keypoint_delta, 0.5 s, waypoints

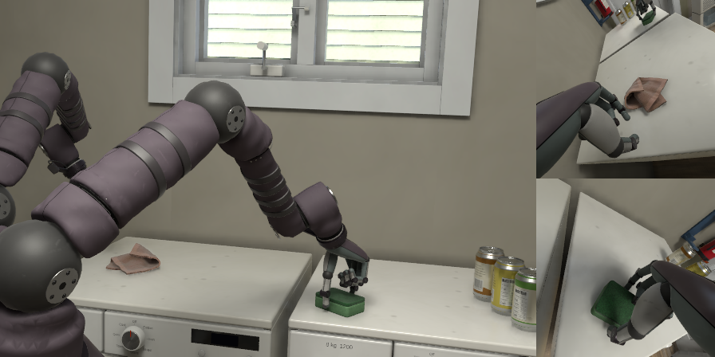R 174 442 1309, 0 100 0, 72 0 69, 46, tips 15 -1 140, 15 85 141, 7 35 80, -9 33 70, -22 31 62. L -453 373 1624, 0 100 0, -100 0 -7, 15, tips 15 -20 139, 15 -64 140, 7 -35 80, -9 -32 70, -22 -32 63. Camera 467, 1 14 99, 100 -4 0

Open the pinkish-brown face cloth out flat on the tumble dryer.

R482433507507501508492501494t500509500i500490500m500500500r500500500l500500500 L500500500505500500496500500t500500500i500500500m500500499r500500500l500500500
